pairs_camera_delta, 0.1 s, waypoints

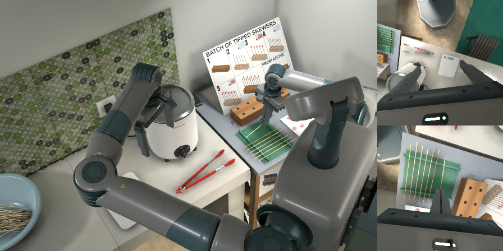R 322 -17 1959, -4 68 74, -62 -60 51, 1. L -97 39 1480, 8 68 73, -53 65 -55, 128. Base. Camera 1518, -8 -67 -74

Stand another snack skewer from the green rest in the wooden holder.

R: position x=+6 y=-34 z=-5 rotation rx=+9.2 ry=+1.0 rz=-8.5 grip=-1 | L: position x=+0 y=+0 z=+0 rotation rx=+0.1 ry=+0.0 rz=+0.0 | base forward=+0 left=+0 turn_left=+0.0
